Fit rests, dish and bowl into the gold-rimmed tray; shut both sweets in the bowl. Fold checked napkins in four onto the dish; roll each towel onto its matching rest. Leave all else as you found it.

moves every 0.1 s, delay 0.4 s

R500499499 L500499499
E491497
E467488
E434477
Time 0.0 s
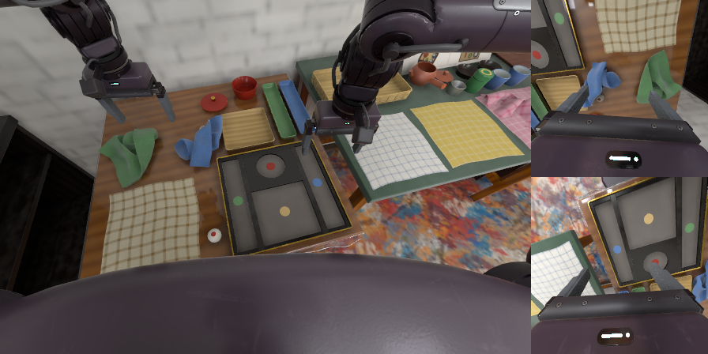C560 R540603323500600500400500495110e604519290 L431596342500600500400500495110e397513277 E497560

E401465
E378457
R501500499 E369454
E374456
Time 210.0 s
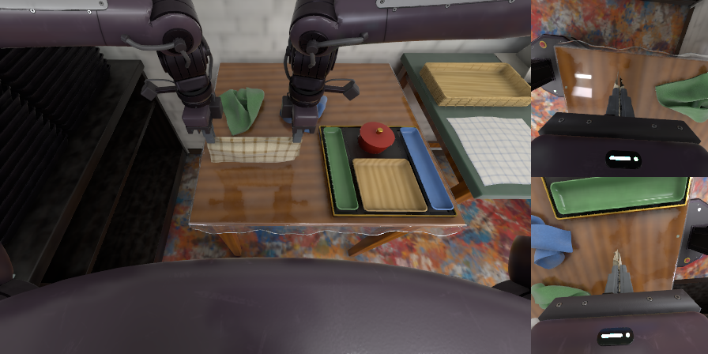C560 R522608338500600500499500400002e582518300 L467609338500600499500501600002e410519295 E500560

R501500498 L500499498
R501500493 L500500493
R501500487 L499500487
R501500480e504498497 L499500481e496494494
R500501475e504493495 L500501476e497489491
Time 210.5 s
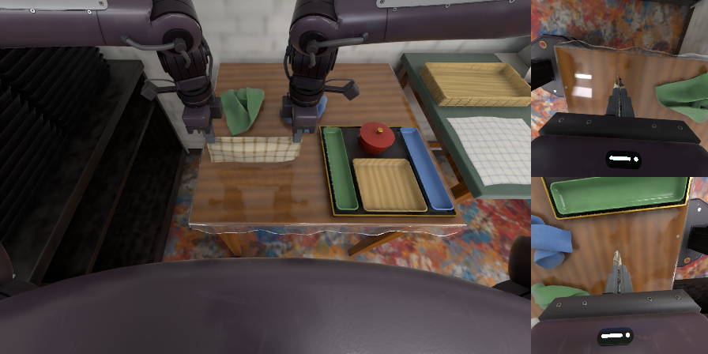C560 R522608338500600500499500400002e582518300 L467609338500600499500501600002e410519295 E500560

R501502472e503490493 L500501473e495493492
R501501472e504493494 L500501473e492498494
R500501473 L500501473
R500502473 L500501473
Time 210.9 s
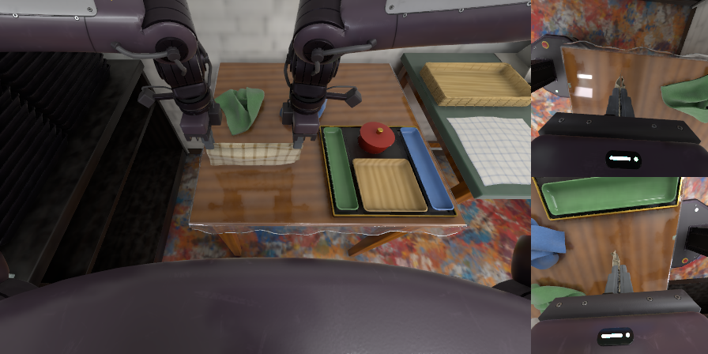C560 R522608332500600500499500400002e584517298 L467609332500600500500500600002e408518293 E500560

R501502473 L500501473
R501501473 L500501473
R500501473 L500501473
R500501474500499500500 L500501474
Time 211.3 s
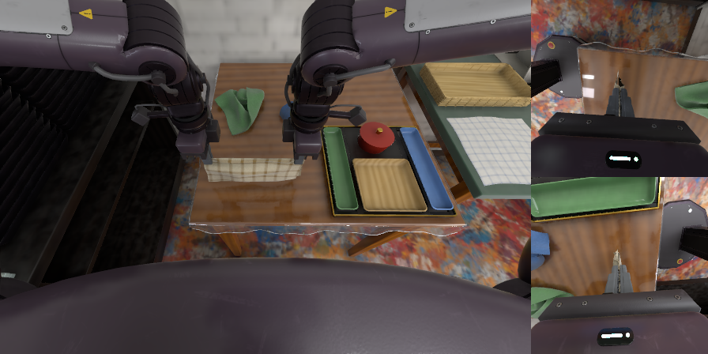C560 R522609321500600500499500400002e587515296 L467610321500600500500500600002e405516289 E500560

R501501474e501498498 L500500474e496498495
R500501474e500497498 L500500475e497497495
R500501479 L500500480
R500501486 L500500486
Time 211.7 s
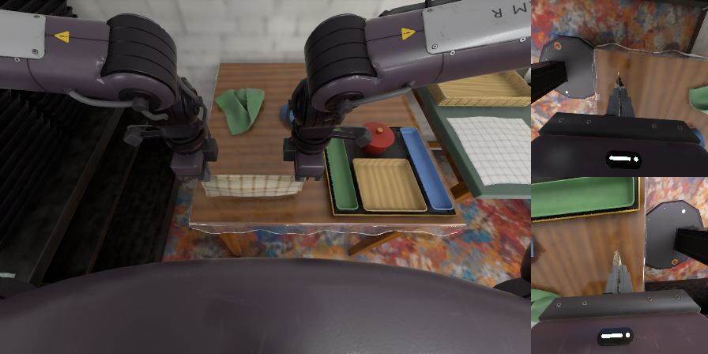C560 R522610309500600500499500400002e590515295 L467610310500600500500500600002e401517287 E500560

R501500493 L500500493
L500500497
hold
L500500499501500500500
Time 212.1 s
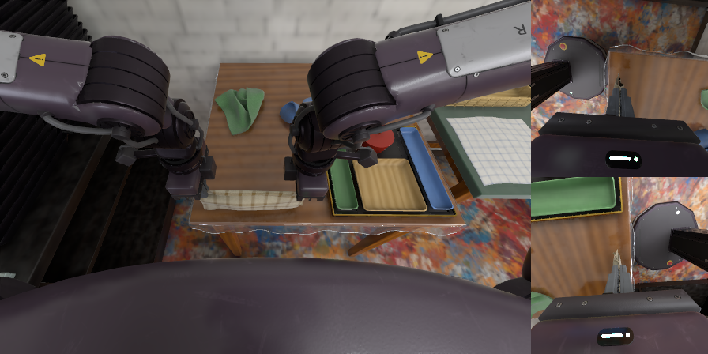C560 R522611300500600501500501400002e591514294 L467610301500600500500500600002e399517285 E500560

hold
hold
R500502502 L500501502
R500504505 L500504505
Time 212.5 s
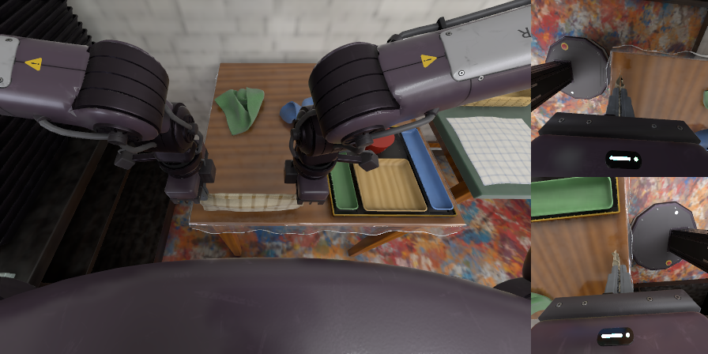C560 R522611299500600500500500400002e591515294 L467611299500600500500500600002e399517285 E500560

R500507508499500499500 L500507509499500501500
R501508511498500500500 L500508511498500501500
R501508511496500500500 L500507511496500500500
R501507511495500500500 L500507511495500500500
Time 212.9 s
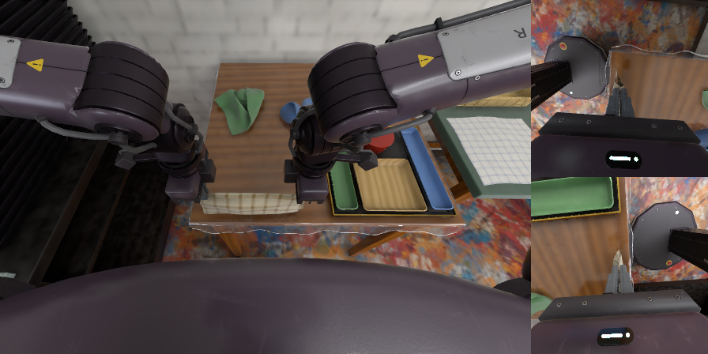C560 R522611300500600500500500400002e591515294 L467611300500600500500500600002e399517285 E500560

R501507511494500500500 L500507511494500500500
R501507511494500500500 L500507511494500500500
R501508510494500500500 L500507511494500500500
R500508510494500500500 L500508510494500500500
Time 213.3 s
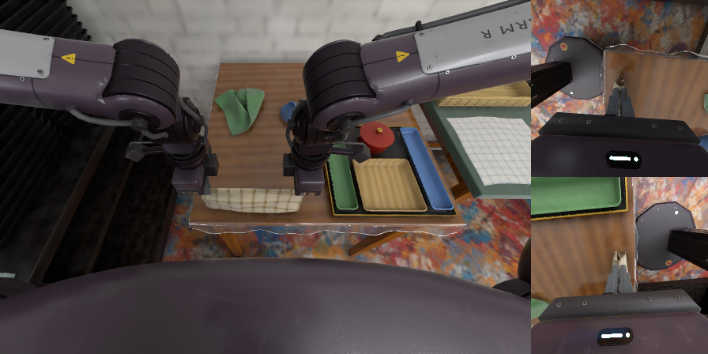C560 R521615305500600495500495400002e590517296 L467615305500600495500505600002e401519288 E500560

R500508510494500500500 L500508510494500500500
R501508510493500499500 L500508510494500500500
R501508510494500499500 L500508509494500501500
R501509509494500500500e488505507 L500509509494500501500e515503511
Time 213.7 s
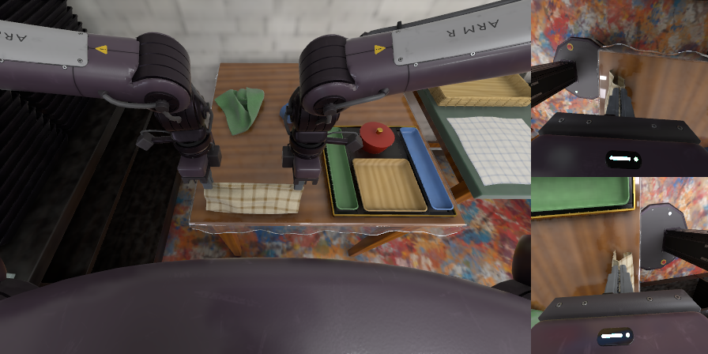C560 R522618310500599486500486401002e588520299 L467618310500599486500514599002e404521291 E500560

R501509509494500500500e488505506 L500509509494500500500e515503510
R500509509494500500500e487507507 L500509509494500500500
R500509509494500500500 L500509509494500500500
R501509510494500500500 L499509510494500500500
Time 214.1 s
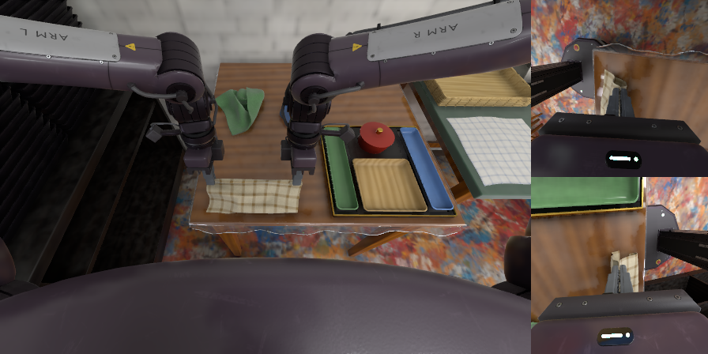C560 R522622314501597476500476403002e584523302 L467622315500597476500524597002e408523296 E500560

R501509509494500500500 L500509510494500500500
R501509509494500500500 L500509509494500501500
R501509509495500500500 L500508509495500501500
R500509509495500500500 L500508510495500500500
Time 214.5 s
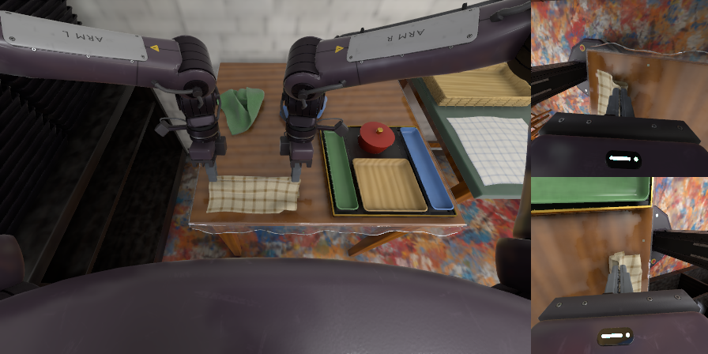C560 R522627320500594465500465406002e577527305 L467627320500594466501534594002e416526301 E500560

R500508510495500500500 L500508510495500500500
R500508511496500500500 L500508510496500500500
R501508511496500499500 L500508511497500501500
R501507510496500499500 L500507511497500501500
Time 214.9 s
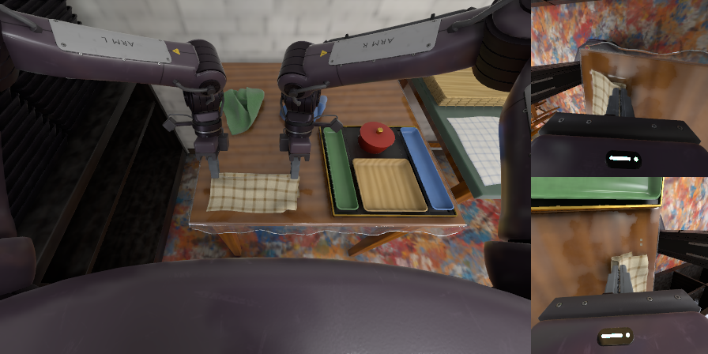C560 R522631323500591458500458409002e573530307 L467630324500591459500541591002e421529304 E500560

R500505508498500500500 L500505508497500500500
R500504505499500500500 L500503505498500500500
R501501501499500500500
L500500499
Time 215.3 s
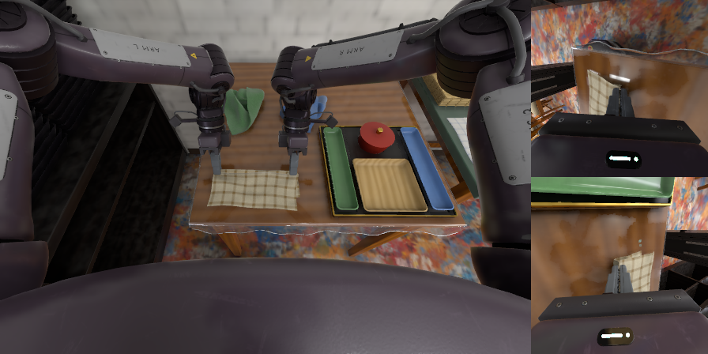C560 R522634328500588452500452412002e564534309 L467634329500588453500547588002e429533307 E500560

hold
hold
R501500502501500500500 L499500501501500500500
R501500505502500500500 L499500504
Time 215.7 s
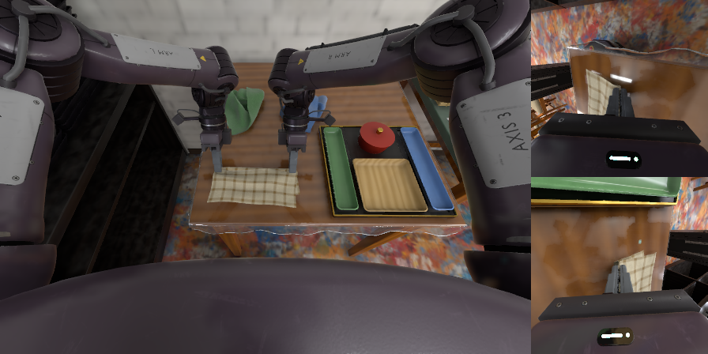C560 R522636331500587450500450413002e559536310 L467636331500587450500550587002e434535309 E500560

R500500507503500500500 L499500506502500500500
R500500508503500500500 L500500507503500500500
R501500509503500500500 L500500509504500500500
R501500510504500499500 L500500509504500500500
R500500510504500499500 L500499508503500500500
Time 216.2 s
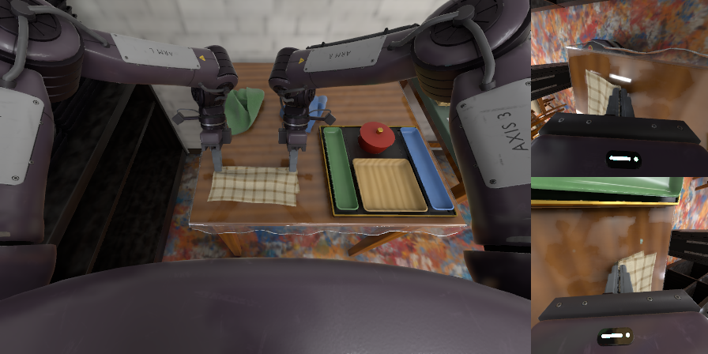C560 R522636332500587451500451413002e559536310 L467636333500587451500549587002e435535309 E500560

R500500509503500500500 L499499508503500501500
R501500507503500500500 L500500506503500501500
R501499505 L500500504502500500500
hold
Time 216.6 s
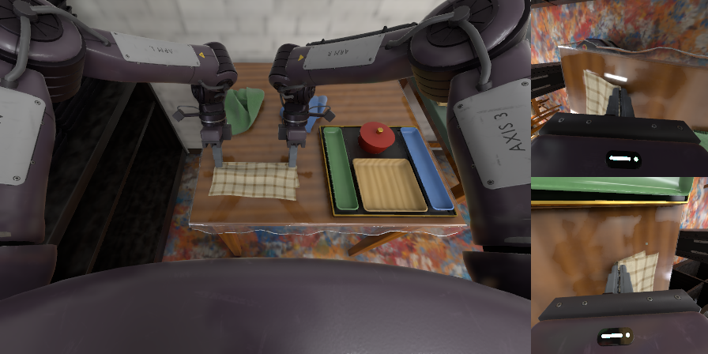C560 R521636337500590456499456410002e558536310 L467636337500590456500544590002e435535309 E500560

hold
hold
hold
R501499498500500500514 L500499499500501500514
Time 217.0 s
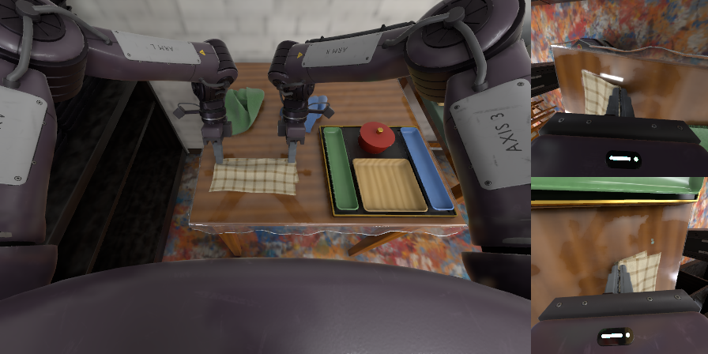C560 R521636341500591459499459409002e557536310 L467636340500591459500541591002e435535309 E500560

hold
R501499499 L500498499
hold
hold
hold
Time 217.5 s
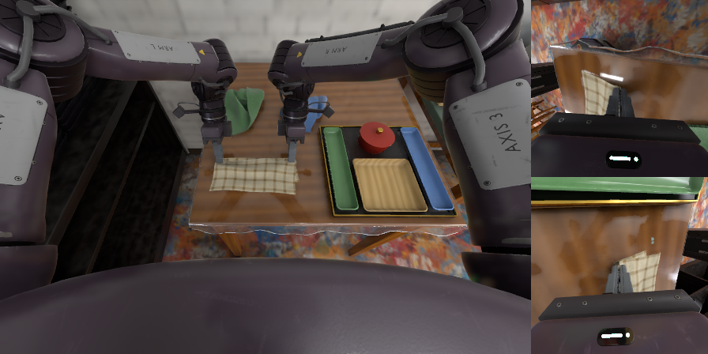C560 R521636341500591459499459409002e557536310 L467636340500591459501541591002e435535309 E500560

hold
hold
R500498498
hold
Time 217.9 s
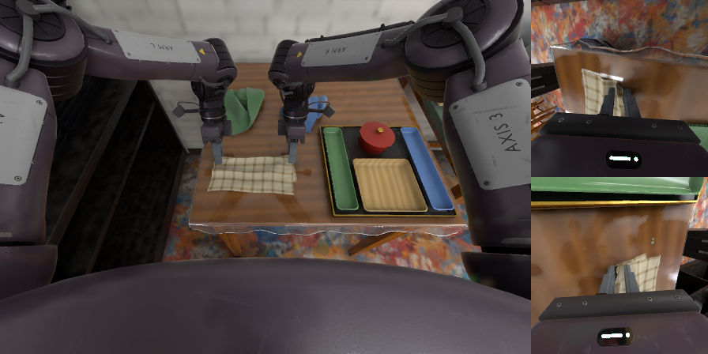C560 R522636341500591459499459409016e557536310 L467636340500591459501541591016e436535309 E500560

hold
hold
hold
L500499498
hold
L500498498
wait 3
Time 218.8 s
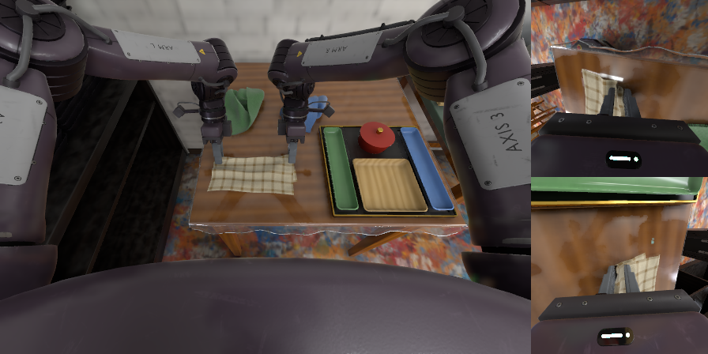C560 R521636341500591459499459409016e557536310 L467636340500591459501541591016e435535309 E500560

R501496502502500500500 L500496502502500500500
R501492505503500500500 L500493505503500500500
R500488507504500500500 L500489507503500500500
R500487508505500500500 L500486508505500500500
R501485507507500500500 L500483508508500500500
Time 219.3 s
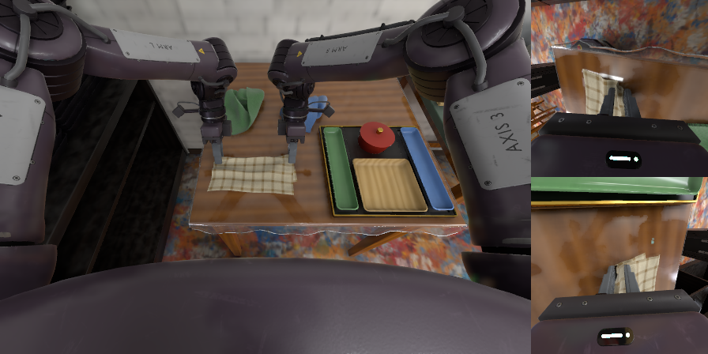C560 R521636341500591459499459409016e557536310 L467636340500591459501541591016e435535309 E500560

R501483505510500500500 L500483505510499500500
R501483502512500500500e520481493 L500483502512500500500
R500483499514500500500e522482492 L500484499514500500500
R500483498515500500500e523485491 L501484498515500500500e477484487
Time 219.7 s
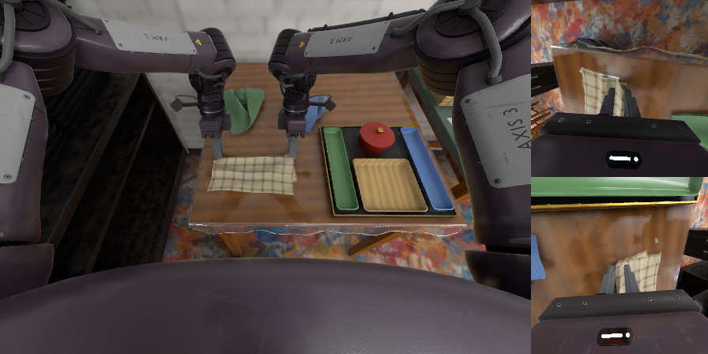C560 R521631344500593464499464407016e559533309 L467631343500593464501536593016e434532308 E500560

R500484498514500500500 L500484498514500500500
R500488499511500500500 L501487499511500500500
R500492499508500501500 L501491499508500500500
R500496499504500501500 L500496499504500500500
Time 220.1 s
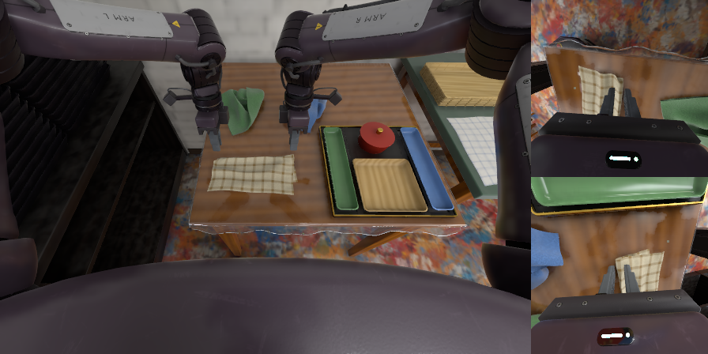C560 R522624346500598482499482402016e568525306 L467624345500598482501518598016e424525303 E500560

hold
R500499500 L500499499
hold
R501499498500500500484 L501499499500500499484
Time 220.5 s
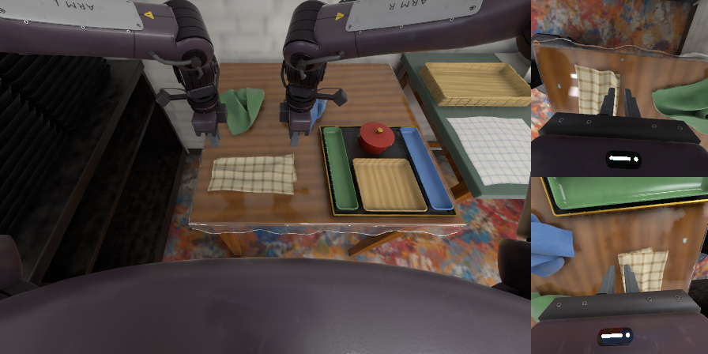C560 R522619346500600499499499400016e576520303 L467619345500600499500501600016e416520299 E500560

R502500497 L506500498500500498500
R502501496500500502500 L513501497500500497500
R503503494500500504500 L520501497500500496500
R504503492501500505500 L525502497500500494500
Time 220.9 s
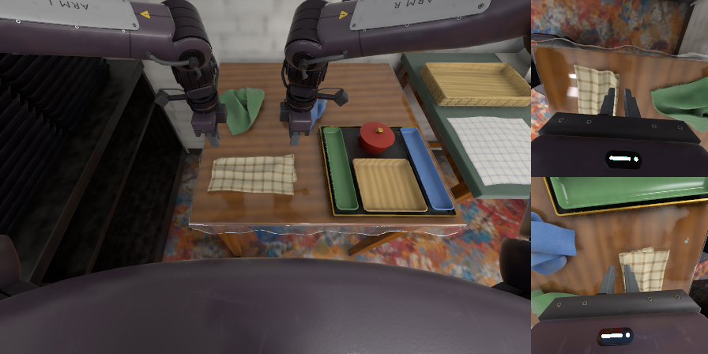C560 R521619346500600500499500400016e576520302 L467619345500600500500500600016e416520298 E500560

R504503492500500505500 L528502496500500493500
R503503492500500505500 L527501496500500493500
R503503492500500505500 L527501496500500493500e506505505
R504503492500500505500 L527502497501500493500
